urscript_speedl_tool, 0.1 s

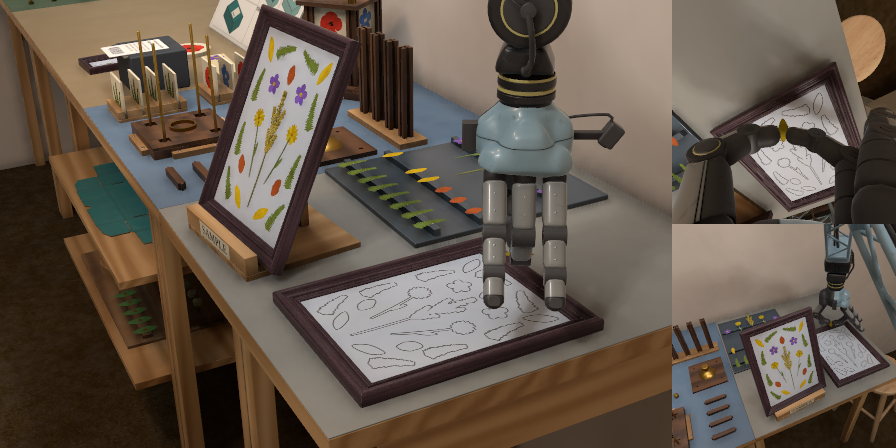R 181 505 950, -1 100 -4, -12 -4 -99, 6, tips 0 -17 158, 30 115 165, 0 12 160, -30 118 163. Camera 560, -2 44 90, 100 4 0

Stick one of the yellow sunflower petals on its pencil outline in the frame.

speedl(in_tool([0.068, 0.144, 0.069, -0.01, -0.01, 0.12]), a=5)
rq_move(250)
set_thumb([0.000, 0.000, 0.000])
set_index([0.000, 0.000, 0.000])
set_middle([0.000, 0.000, 0.000])
set_ring([0.000, 0.000, 0.000])
